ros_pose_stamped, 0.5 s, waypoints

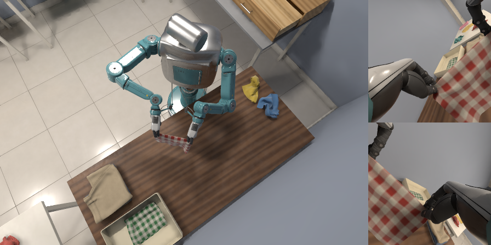R 600 -98 289, 44 4 -90, 89 9 44, 0, tips 15 32 124, 21 46 124, 8 47 125. L 598 103 288, 43 -4 -90, -90 8 -43, 0, tips 15 -36 125, 22 -48 125, 4 -48 124. Base. Camera 847 115 1487, -29 -5 -96, -19 98 0
right_pose: {position: {x: 0.5996, y: -0.0979, z: 0.2891}, orientation: {x: 0.653, y: 0.723, z: 0.165, w: 0.153}}
right_gripper: {position: 0.0000}
right_thumb: {thumb_x: 0.0154, thumb_y: 0.0325, thumb_z: 0.1237}
right_index: {index_x: 0.0213, index_y: 0.0458, index_z: 0.1241}
right_middle: {middle_x: 0.0076, middle_y: 0.0469, middle_z: 0.1252}
left_pose: {position: {x: 0.5976, y: 0.1033, z: 0.2884}, orientation: {x: -0.660, y: 0.718, z: -0.162, w: 0.149}}
left_gripper: {position: 0.0000}
left_thumb: {thumb_x: 0.0150, thumb_y: -0.0364, thumb_z: 0.1246}
left_index: {index_x: 0.0218, index_y: -0.0483, index_z: 0.1250}
left_middle: {middle_x: 0.0038, middle_y: -0.0477, middle_z: 0.1242}
base: {forward: 0.0000, left: 0.0000, turn_left: 0.000}

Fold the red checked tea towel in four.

right_pose: {position: {x: 0.5994, y: -0.0978, z: 0.2890}, orientation: {x: 0.653, y: 0.723, z: 0.165, w: 0.153}}
right_thumb: {thumb_x: 0.0179, thumb_y: 0.0568, thumb_z: 0.1142}
right_index: {index_x: 0.0186, index_y: 0.0305, index_z: 0.1157}
right_middle: {middle_x: 0.0049, middle_y: 0.0393, middle_z: 0.1198}
left_pose: {position: {x: 0.5976, y: 0.1037, z: 0.2883}, orientation: {x: -0.660, y: 0.719, z: -0.162, w: 0.149}}
left_thumb: {thumb_x: 0.0182, thumb_y: -0.0646, thumb_z: 0.1123}
left_index: {index_x: 0.0191, index_y: -0.0306, index_z: 0.1157}
left_middle: {middle_x: 0.0048, middle_y: -0.0406, middle_z: 0.1201}
base: {forward: 0.0119, left: -0.0159, turn_left: 0.025}
